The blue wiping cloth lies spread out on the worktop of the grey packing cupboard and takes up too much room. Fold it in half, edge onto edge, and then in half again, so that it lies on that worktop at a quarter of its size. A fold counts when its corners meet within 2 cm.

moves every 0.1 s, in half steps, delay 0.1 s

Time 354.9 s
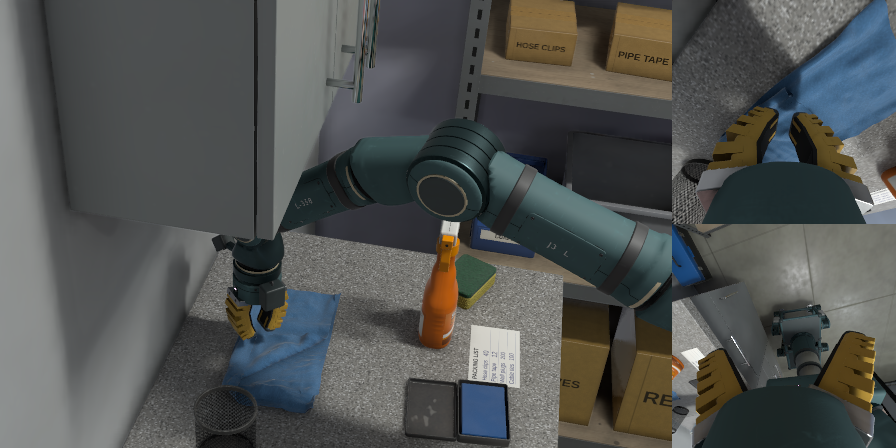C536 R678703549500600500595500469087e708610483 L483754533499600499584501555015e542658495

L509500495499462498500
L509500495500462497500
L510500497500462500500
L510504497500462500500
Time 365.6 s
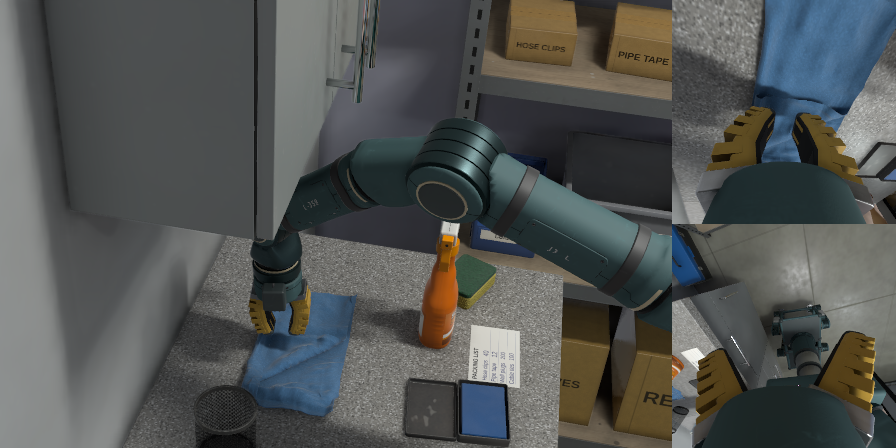C536 R678703549500600500595500469087e708610483 L492754533509600499599491491022e541656491

L500524500
L498520501
L497514500
L493506501
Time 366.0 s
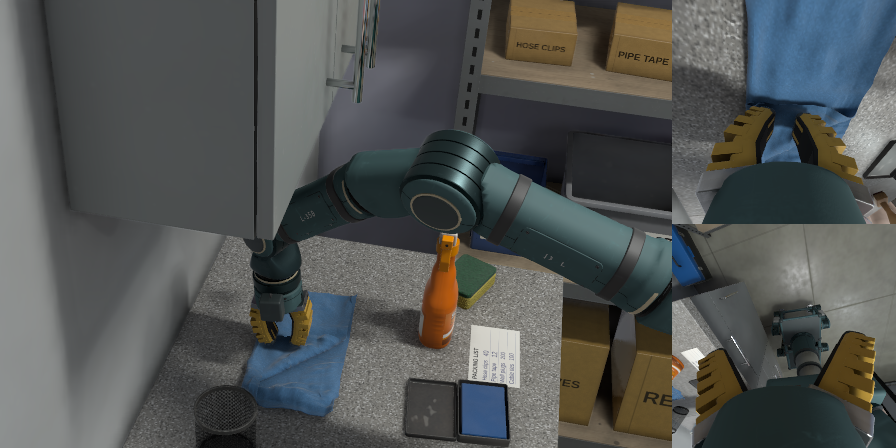C536 R678703549500600500595500469087e708610483 L492759533511599498598489485022e540660491

L488500501500498500500
L484496505500498503500
L482496504501498504500
L482498504501496504500
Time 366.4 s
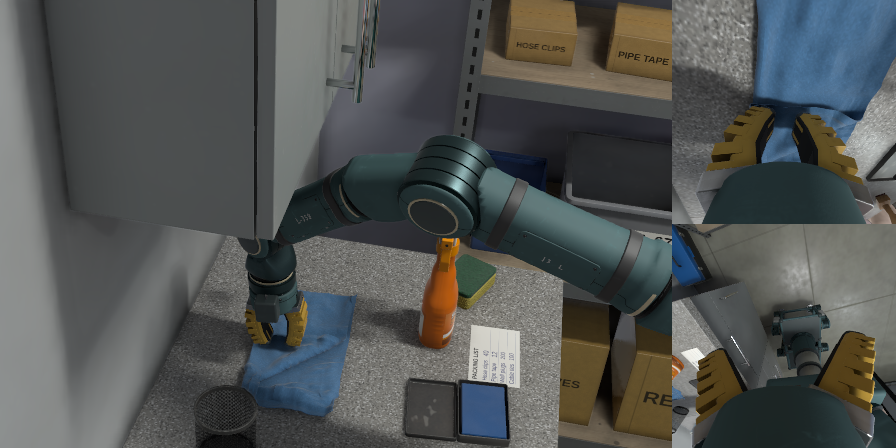C536 R678703549500600500595500469087e708610483 L490759534510599498598490486022e540662492

L481498502501496504500
L481500505501498504500
L481500505501498504500
L482502504500498503500
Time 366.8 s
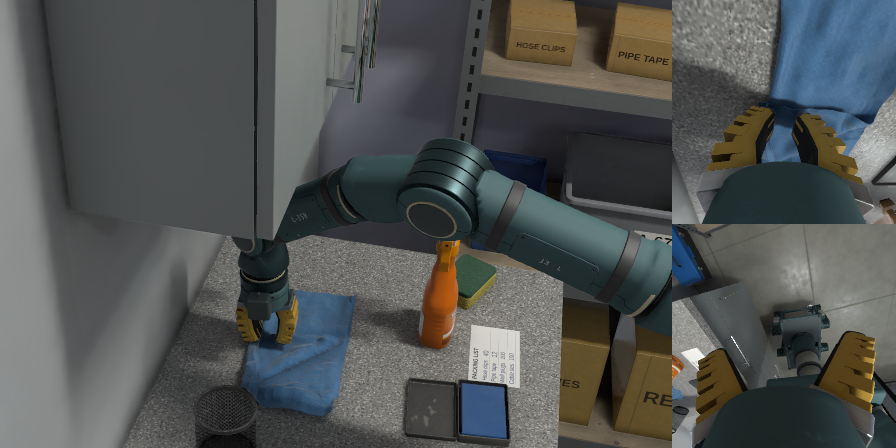C536 R678703549500600500595500469087e708610483 L486758534507600499599493488022e539663492

L481504505500496503500
L481506505
L478506505500498500500
L480506503500498500500
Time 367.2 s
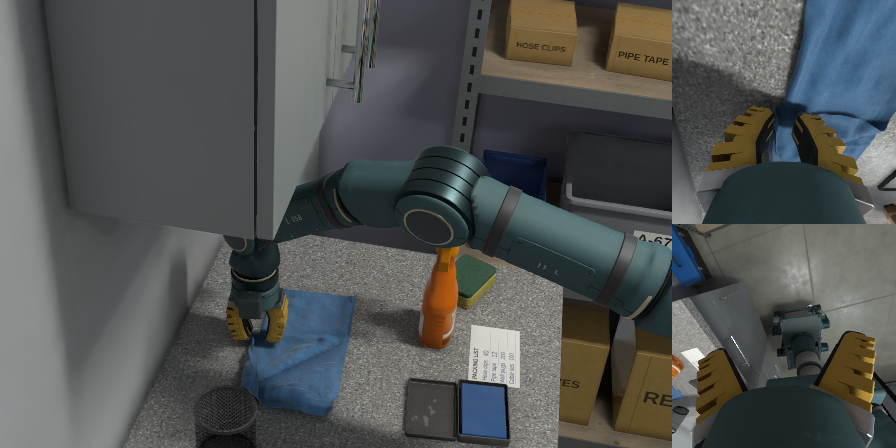C536 R678703549500600500595500469087e708610483 L482759535505600499599495490022e539667493

L481506505501496504500
L487506503
L493504501501500504500
hold
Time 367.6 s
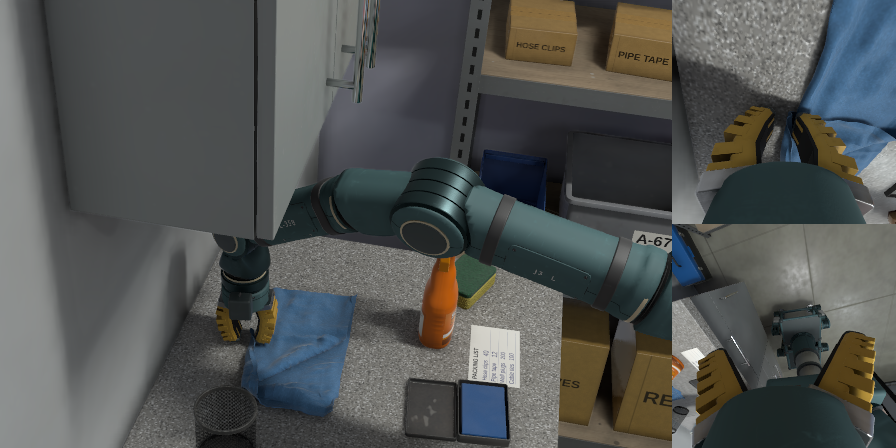C536 R678703549500600500595500469087e708610483 L479760536504600500600496492022e538671494

L500500500500500503500
hold
hold
hold
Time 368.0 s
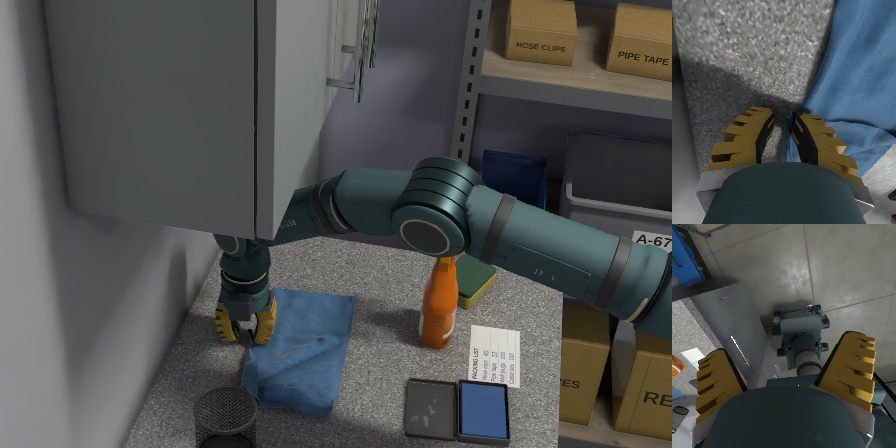C536 R678703549500600500595500469087e708610483 L478761536502600500600498491022e538671494

L502500499501496502500
L506500498500492503491
L510498497500490503500
L512500499501490502500
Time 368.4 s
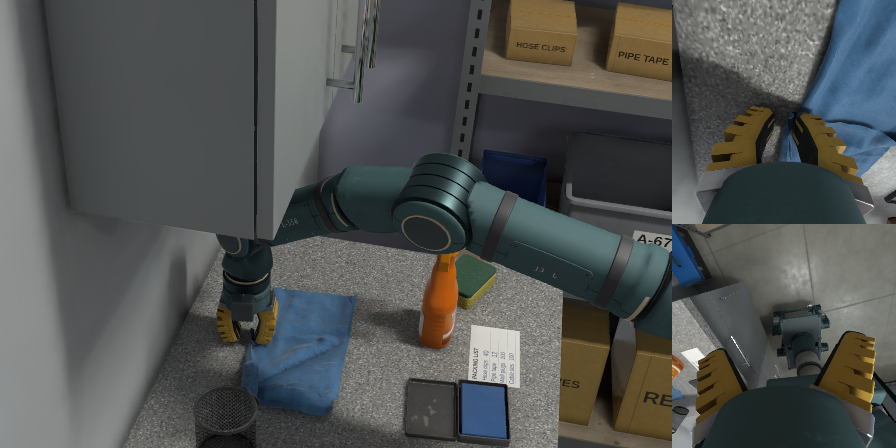C536 R678703549500600500595500469087e708610483 L479761536500600500600500495022e539670494

L510502497
hold
L503502498
hold
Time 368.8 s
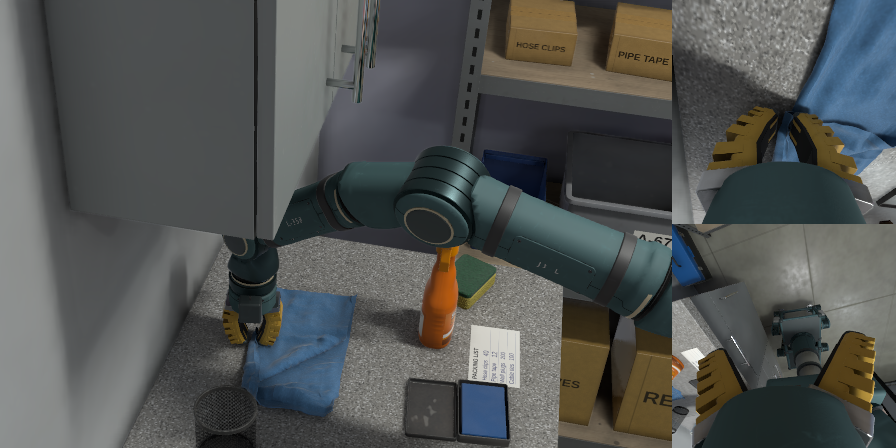C536 R678703549500600500595500469087e708610483 L481761535500600500600500499016e539667494

hold
hold
hold
L498500501
L496500501500500500484
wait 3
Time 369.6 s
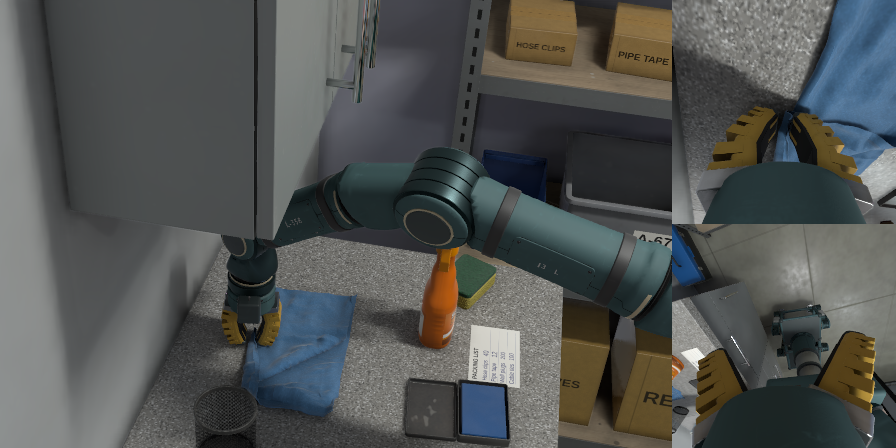C536 R678703549500600500595500469087e708610483 L480761535500600500600500499016e539667494

hold
hold
hold
hold
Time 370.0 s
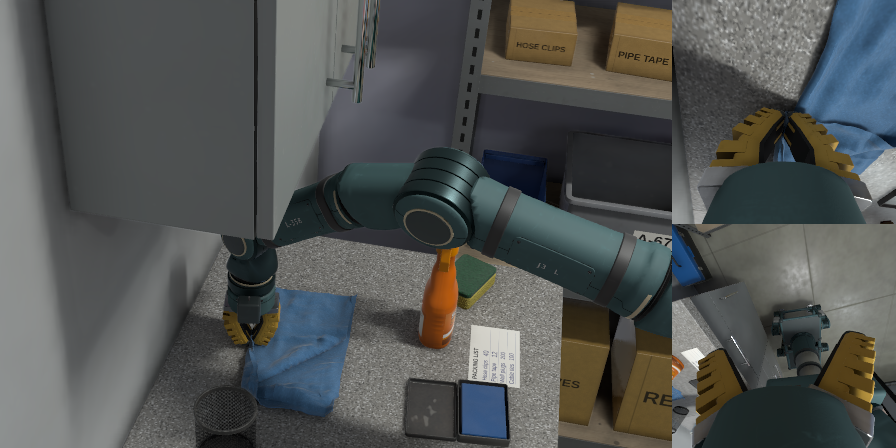C536 R678703549500600500595500469087e708610483 L480761535500600500600500499000e539667494

hold
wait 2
L502492499500504500500
L505482496500506500500
L509472493500508500500
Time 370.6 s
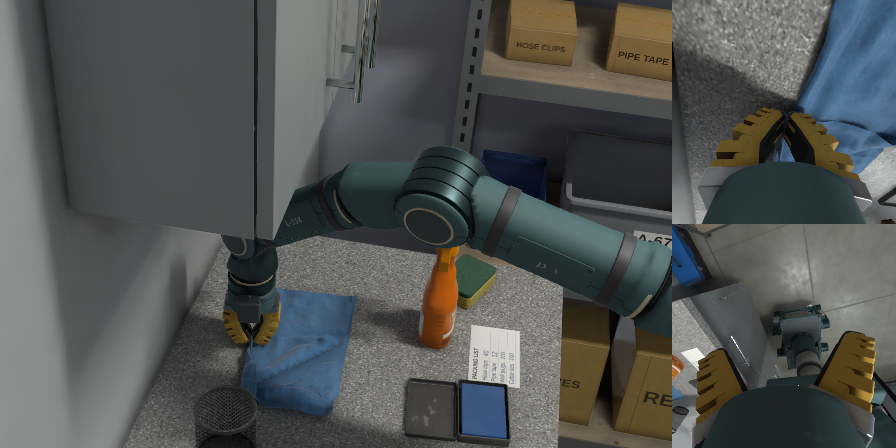C536 R678703549500600500595500469087e708610483 L480760535500600500600500497000e539667494

L513470490500510500500
L513470487500512500500
L513472487499512498500
L513476487499508498500
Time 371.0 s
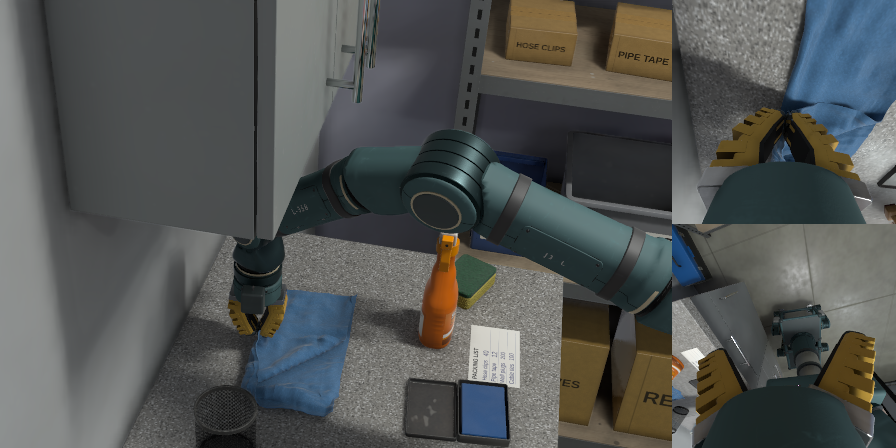C536 R678703549500600500595500469087e708610483 L483754533500600500599500490000e540660492

L511482491500504500500
L505490493500502500500
L502496496
hold
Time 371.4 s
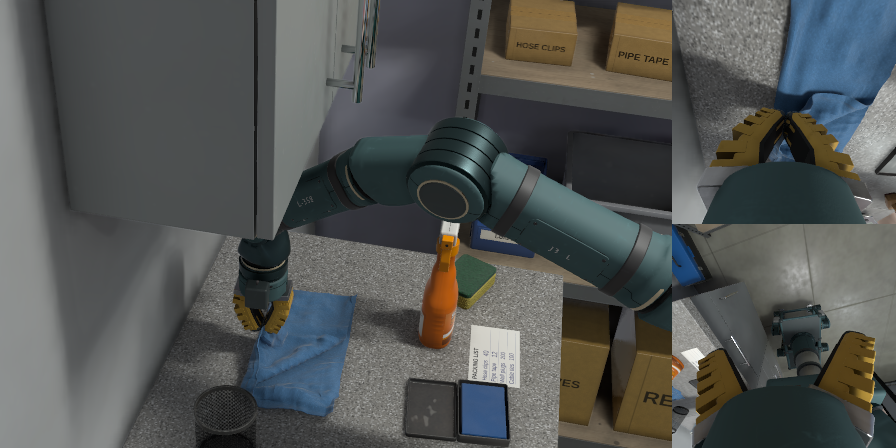C536 R678703549500600500595500469087e708610483 L485751531500600500599500486000e541655490

hold
hold
hold
hold
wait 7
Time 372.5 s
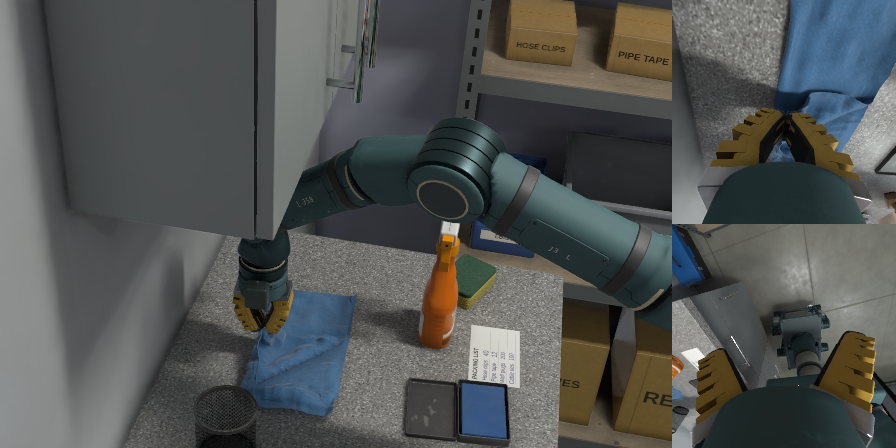C536 R678703549500600500595500469087e708610483 L485751531500600500599500486000e541655490

hold
hold
hold
hold
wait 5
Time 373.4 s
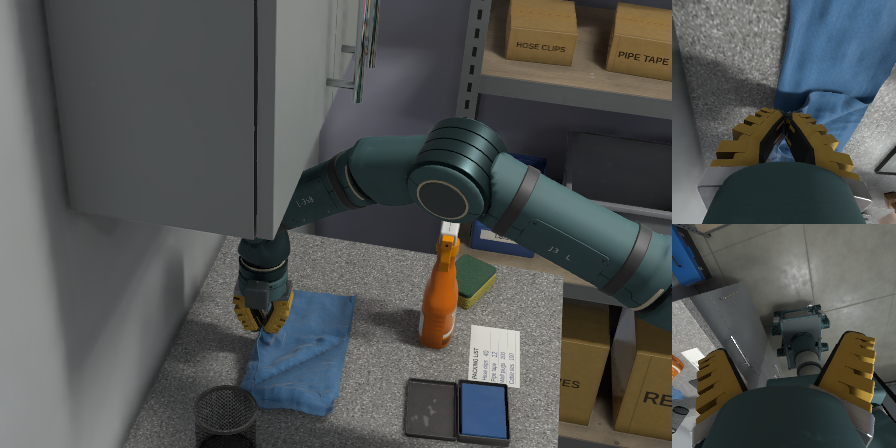C536 R678703549500600500595500469087e708610483 L485751531500600500599500486000e541655490

hold
hold
hold
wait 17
L505492493500514500500
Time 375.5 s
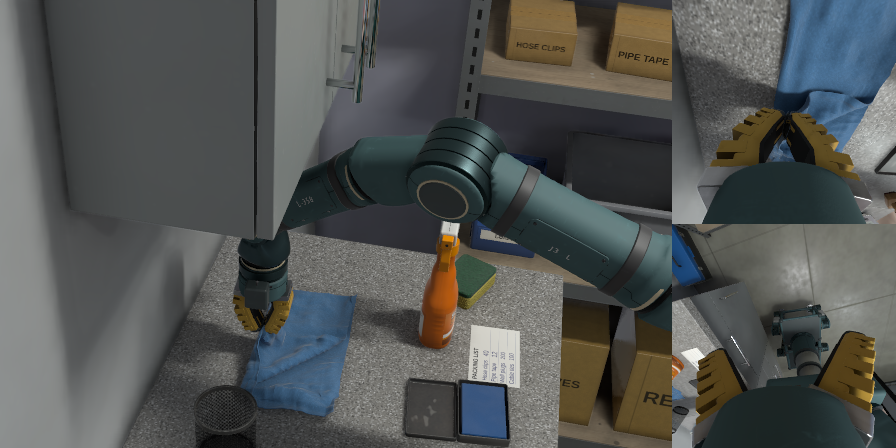C536 R678703549500600500595500469087e708610483 L485751531500600500599500486000e541655490

L510484484500528500500
L515478478500536500500e505470471
L517480476500538500500
L516480475500538500500
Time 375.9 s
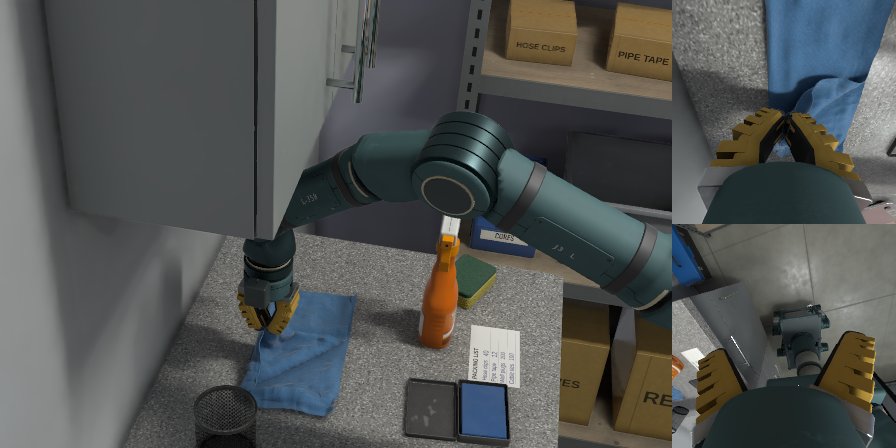C536 R678703549500600500595500469087e708610483 L487747528500600500595500467000e542651487

L517484474500538500500
L519486472500538500500
L519488472500538500500
L519490472500538500500
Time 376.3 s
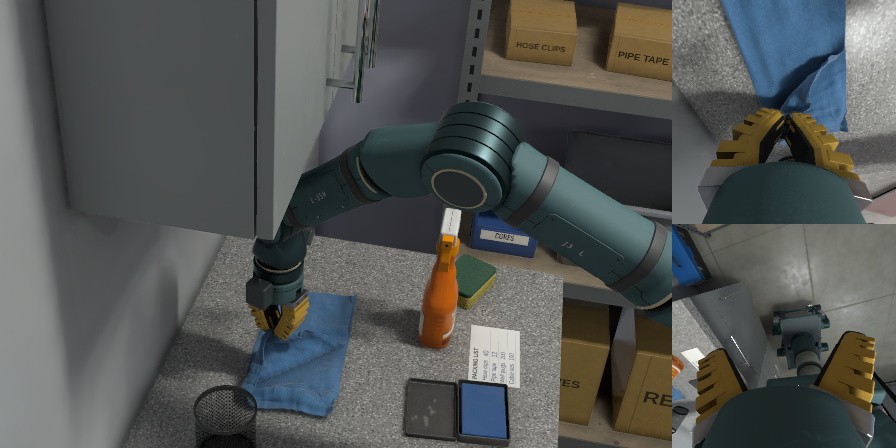C536 R678703549500600500595500469087e708610483 L491744522500600500582500443000e544645481

L520494471500540500500
L522498473500538500500
L520500471499538498500
L520502471499538498500
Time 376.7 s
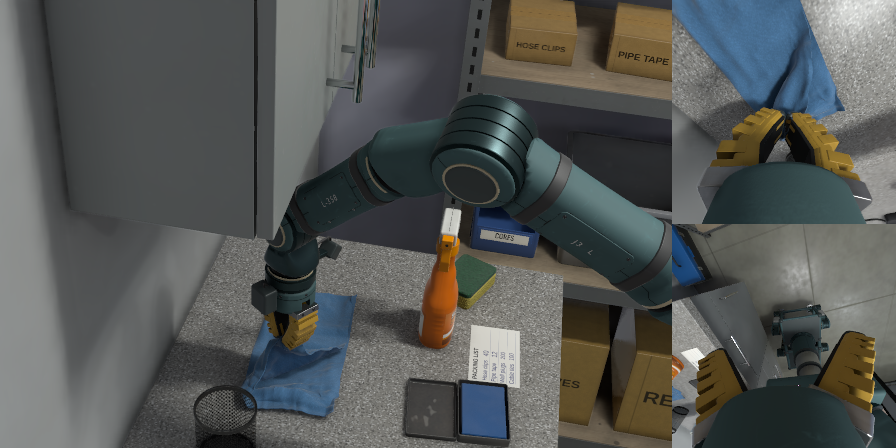C536 R678703549500600500595500469087e708610483 L495743516500600500563500422000e545640477

L520506471500538500500
L522510473502538499500
L520512474500538500500
L521516475500538500500
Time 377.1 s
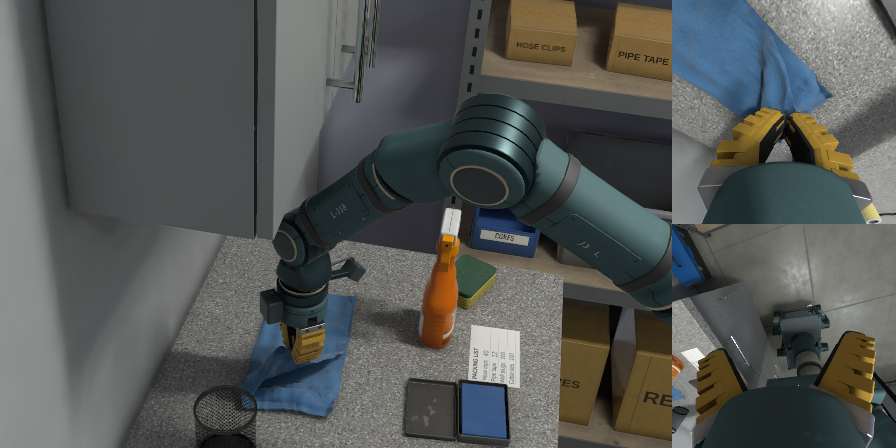C536 R678703549500600500595500469087e708610483 L499744510500600500539500408000e546637472

L520518477500538500500
L520520477500538500500
L519520479500538500500
L519522479500538500500
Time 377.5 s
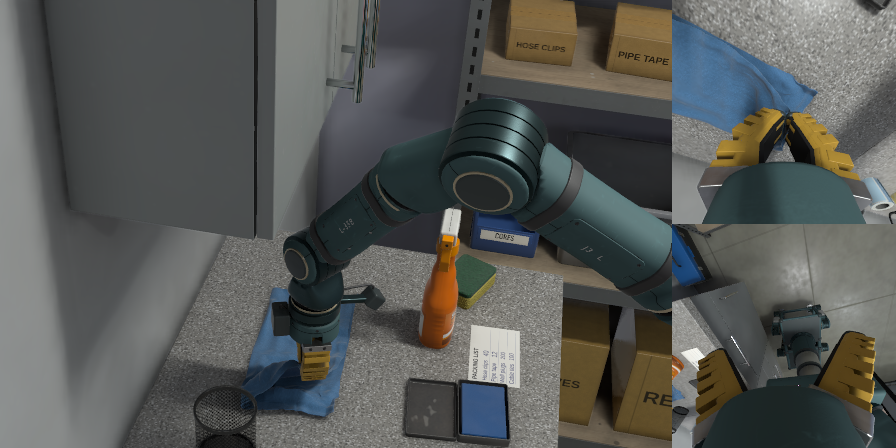C536 R678703549500600500595500469087e708610483 L503748506500600500513500401000e546637469

L518522481500536500500e493508478
L516522482500526500500e494508482
L512518486500512500500
L509512493
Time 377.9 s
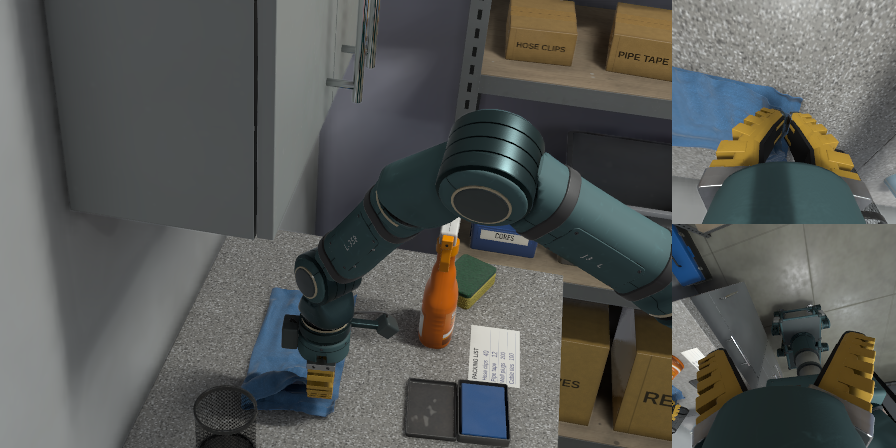C536 R678703549500600500595500469087e708610483 L507753502500600500491500400000e545638465

L503504498500502500500
hold
hold
hold
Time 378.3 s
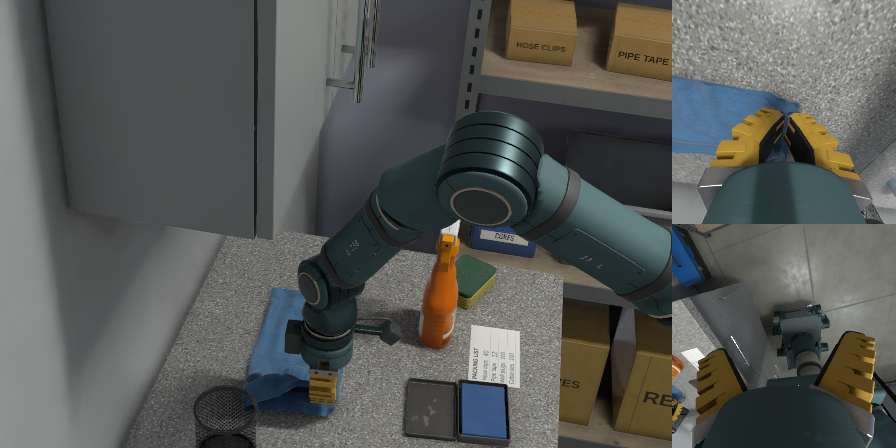C536 R678703549500600500595500469087e708610483 L508754501500600500489500401000e545638465

L500500500
hold
hold
hold
hold
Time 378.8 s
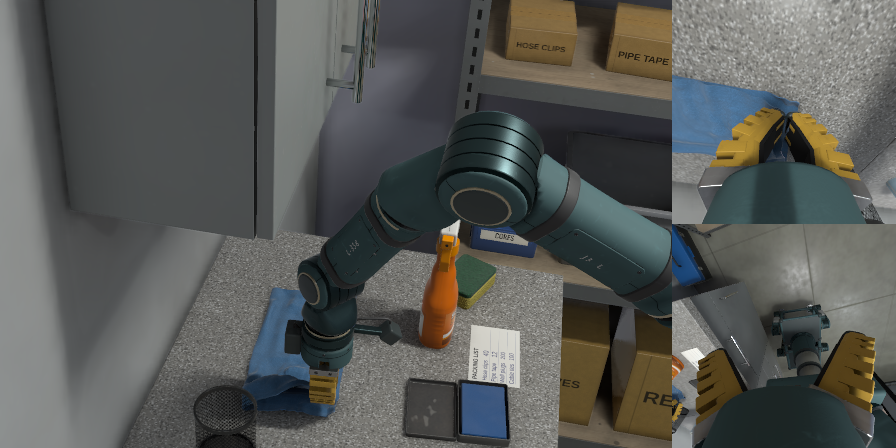C536 R678703549500600500595500469087e708610483 L508754501500600500489500401000e545638465

hold
hold
hold
hold
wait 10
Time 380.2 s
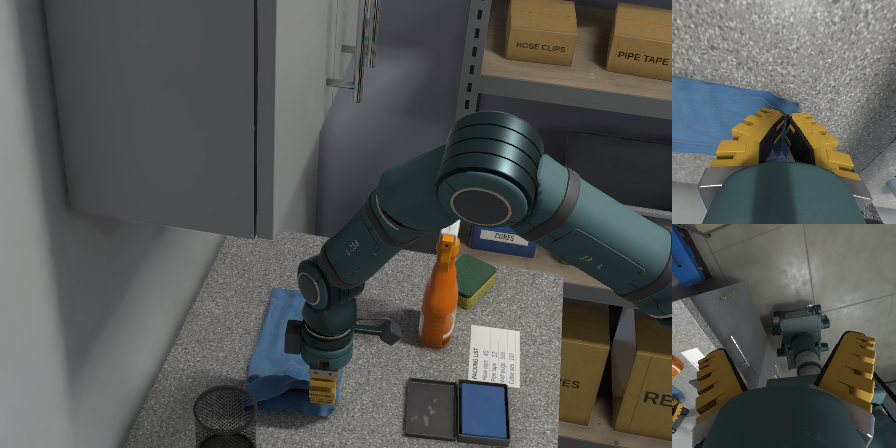C536 R678703549500600500595500469087e708610483 L508754501500600500490500401000e545638465

hold
hold
hold
hold
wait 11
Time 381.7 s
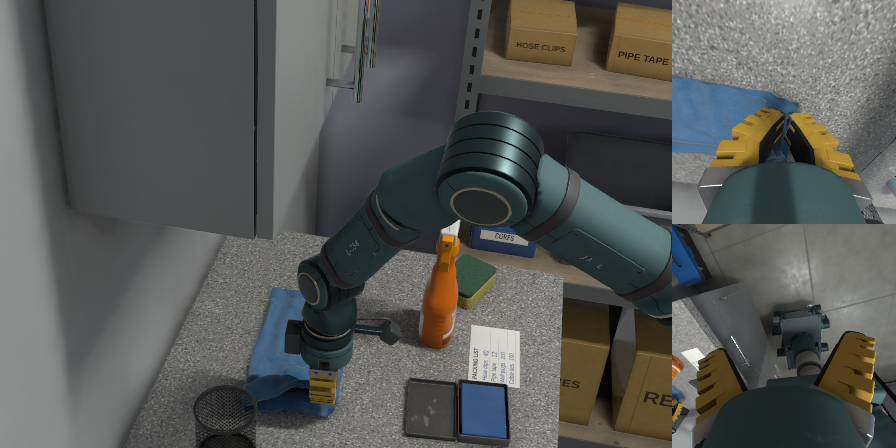C536 R678703549500600500595500469087e708610483 L508754501500600500490500401000e545638465

hold
hold
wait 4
L503510495
L505520491500502500500
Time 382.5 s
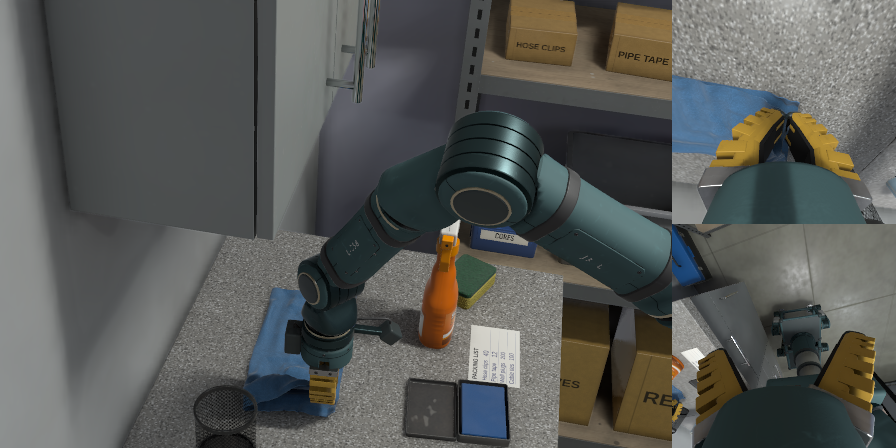C536 R678703549500600500595500469087e708610483 L508754501500600500489500401000e545638465

L509526485500504500500
L510522484500504500500
L509518483500504500500
L508512484
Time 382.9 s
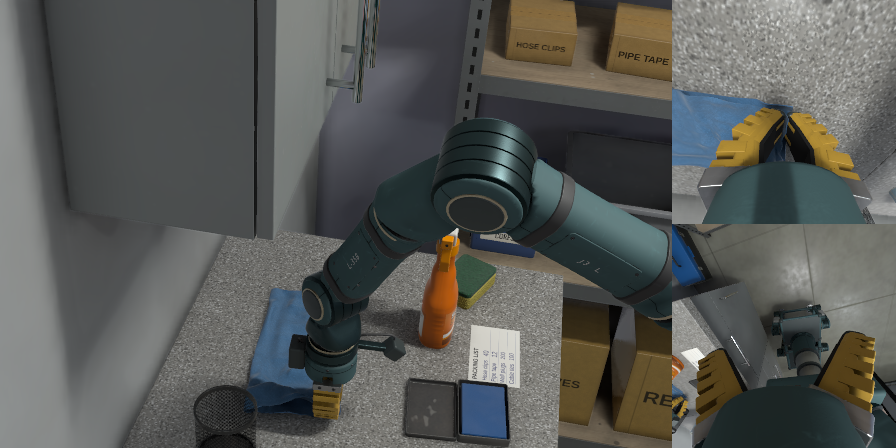C536 R678703549500600500595500469087e708610483 L510758498500600500487500401000e544640464

L504508489
L503504495
hold
hold
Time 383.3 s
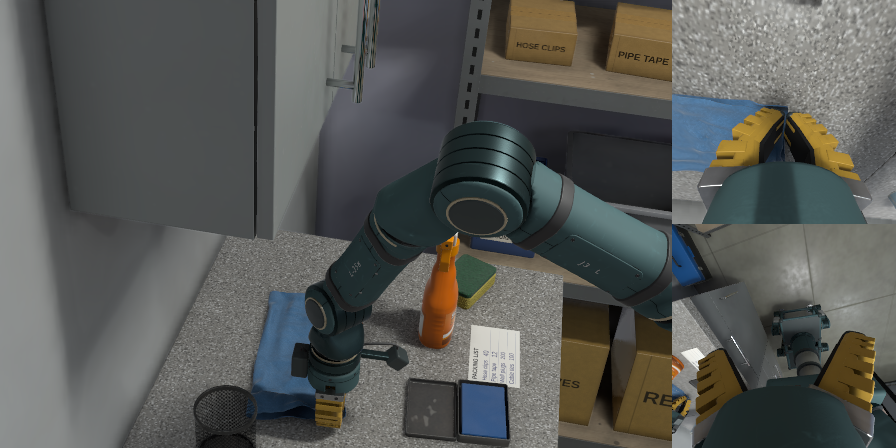C536 R678703549500600500595500469087e708610483 L510760496500600500486500401000e544641464

hold
hold
hold
hold
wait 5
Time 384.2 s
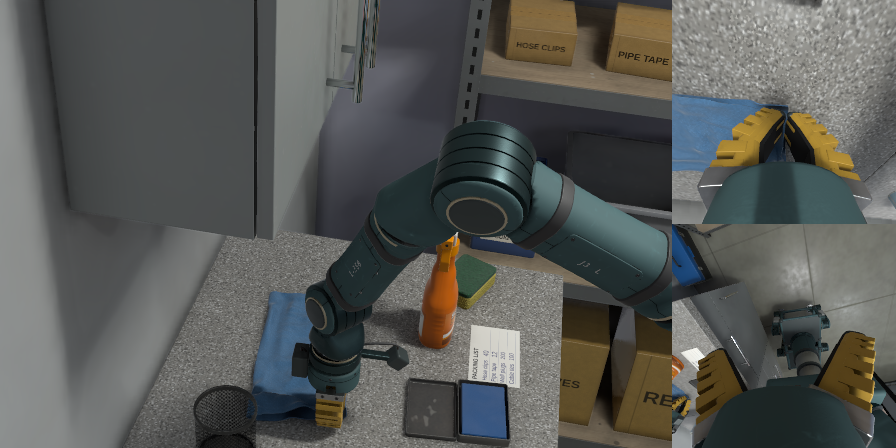C536 R678703549500600500595500469087e708610483 L510760496500600500486500401000e544640464

hold
hold
hold
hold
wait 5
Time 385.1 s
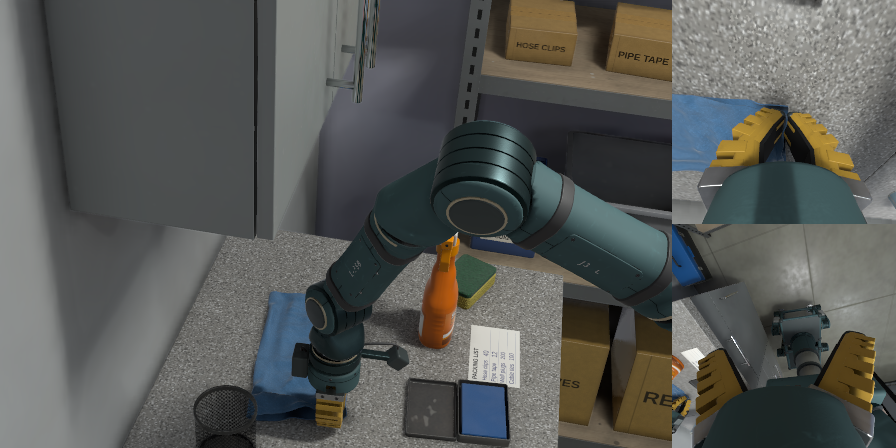C536 R678703549500600500595500469087e708610483 L510760496500600500487500401000e544640464

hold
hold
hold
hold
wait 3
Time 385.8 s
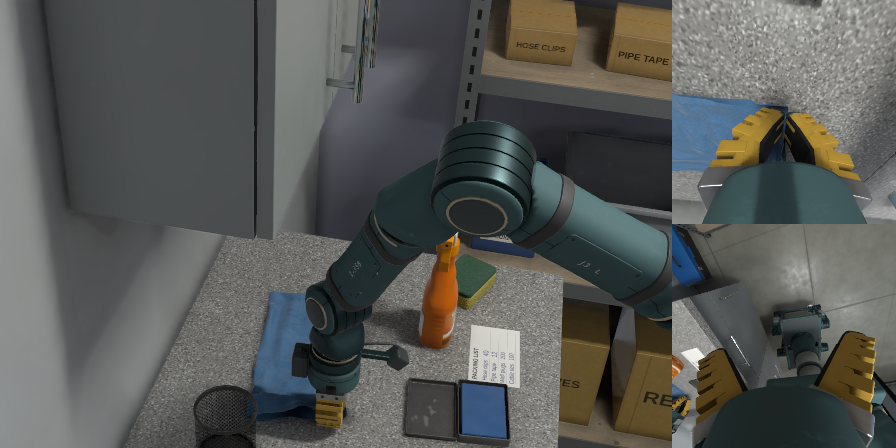C536 R678703549500600500595500469087e708610483 L510760496500600500486500401000e544640464

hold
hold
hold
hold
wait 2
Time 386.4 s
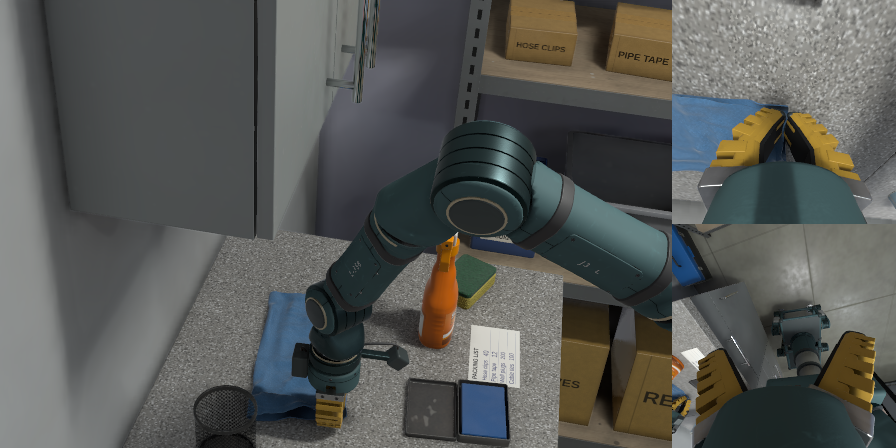C536 R678703549500600500595500469087e708610483 L510760496500600500487500401000e544640464

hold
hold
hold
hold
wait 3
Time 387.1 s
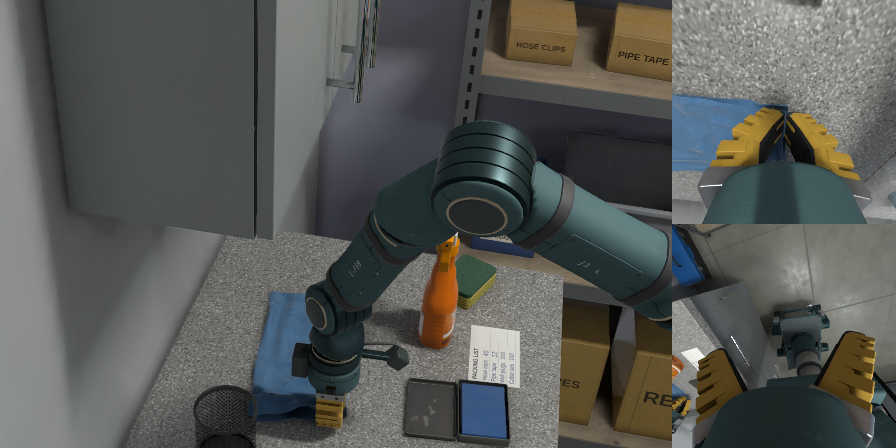C536 R678703549500600500595500469087e708610483 L510760496500600500487500401000e544640464

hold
L499500498
L499502498500500500514
hold
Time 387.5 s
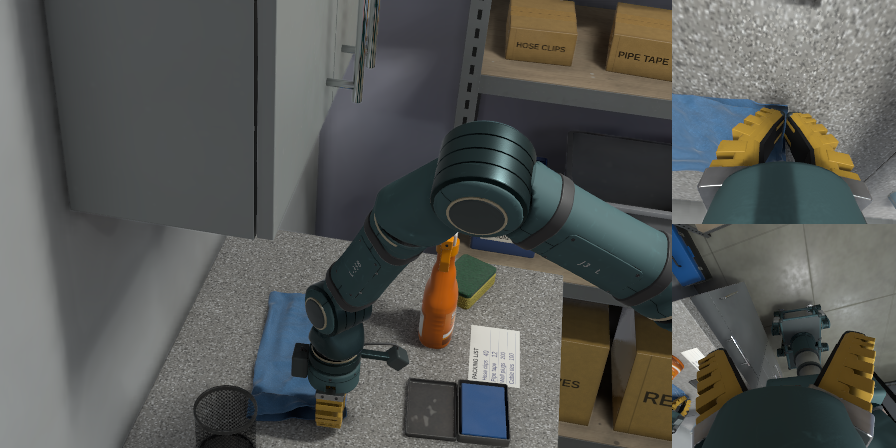C536 R678703549500600500595500469087e708610483 L510760496500600500486500401000e544640463

hold
hold
L500498500
L500494497
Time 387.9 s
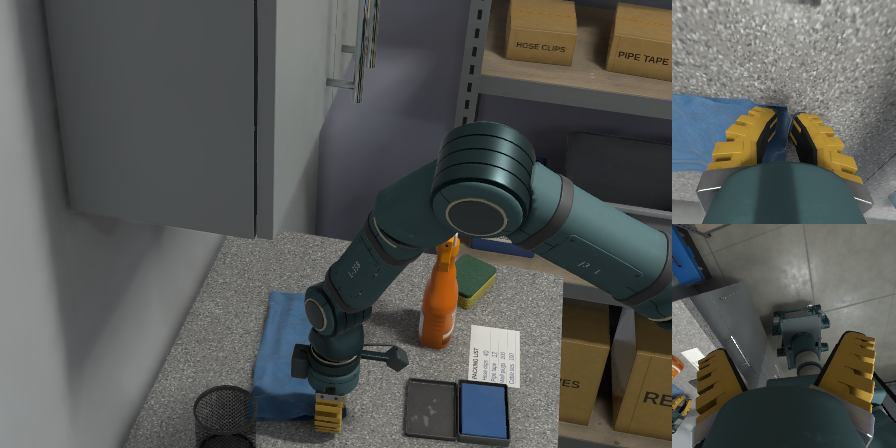C536 R678703549500600500595500469087e708610483 L510760496500600500487500401016e544641463

L498490494
L498482494
L498474497
L495466504e516474508
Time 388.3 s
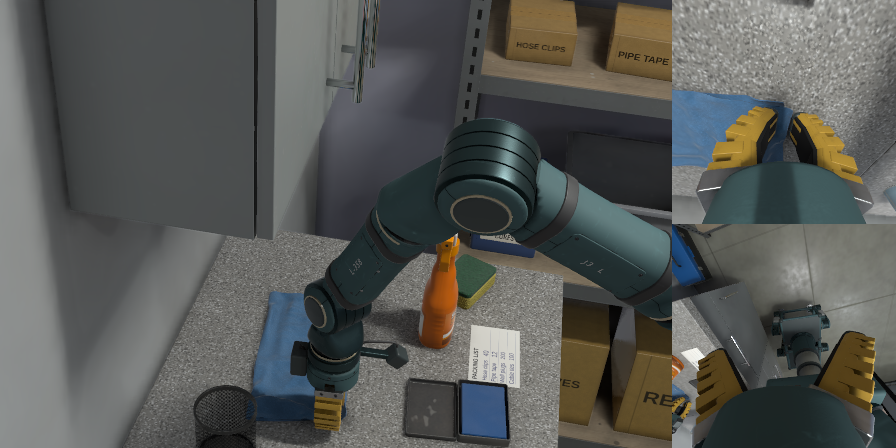C536 R678703549500600500595500469087e708610483 L510757495500600500487500401016e545639463

L488460507500500500540e517476509
L482464512500500500540
L477472516500500500540
L480480516500500500540
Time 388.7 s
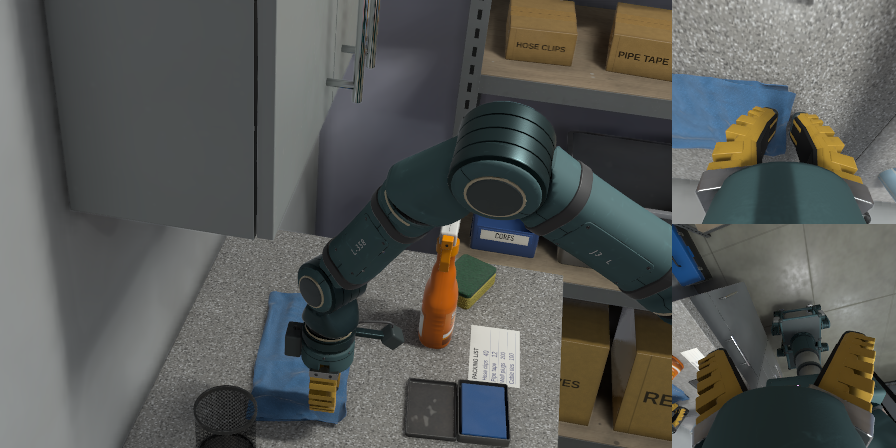C536 R678703549500600500595500469087e708610483 L507750497500600500487500401017e548635463

L484486512500500500536
L492492506
L495496504
hold
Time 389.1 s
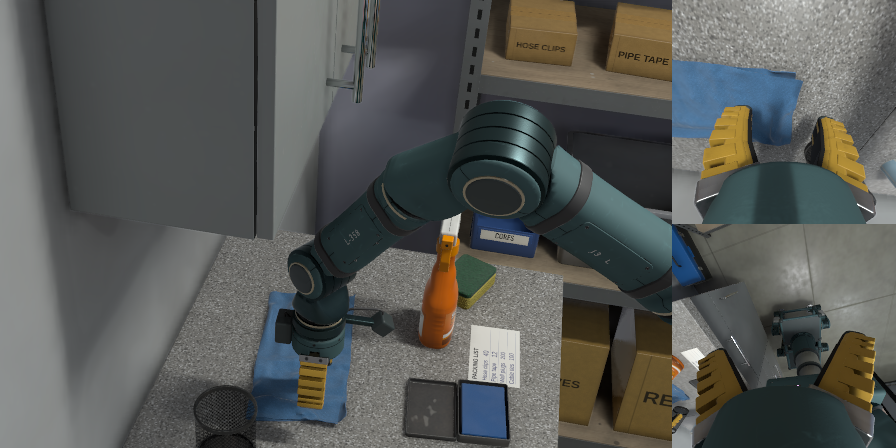C536 R678703549500600500595500469087e708610483 L505747499500600500487500401061e548635464

L498500501
hold
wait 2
L482502509500500500484
L462504517
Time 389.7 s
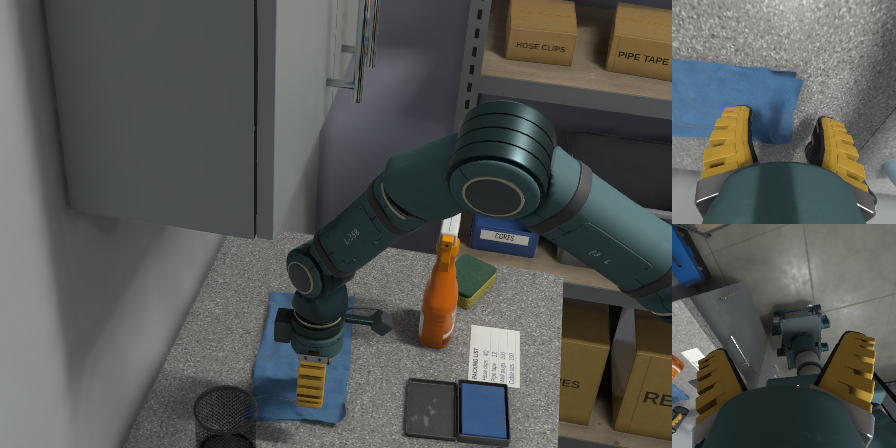C536 R678703549500600500595500469087e708610483 L504747499500600500487500401061e548635464

L443508525
L436510525500498500500
L437512527
L441512526500498500500
